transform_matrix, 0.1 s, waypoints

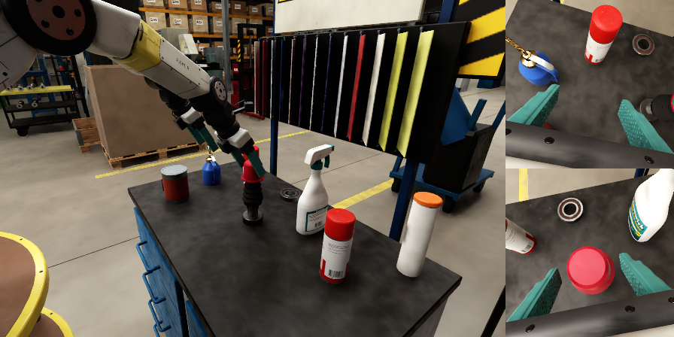R 816 91 195, 50 3 -87, 6 -100 0, 84. L 767 289 226, 50 2 -87, 4 -100 1, 86. Camera 389 -540 514, 52 76 -39, 82 -57 -1
right matrix: 0.865 0.055 0.499 0.816 0.048 -0.998 0.027 0.091 0.500 0.001 -0.866 0.195; gripper: 0.084
left matrix: 0.866 0.041 0.499 0.767 0.039 -0.999 0.016 0.289 0.499 0.006 -0.867 0.226; gripper: 0.086

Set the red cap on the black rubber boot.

right matrix: 0.864 0.047 0.502 0.808 0.041 -0.999 0.023 0.090 0.502 0.001 -0.865 0.210; gripper: 0.093
left matrix: 0.865 0.044 0.500 0.767 0.038 -0.999 0.022 0.289 0.500 0.000 -0.866 0.226
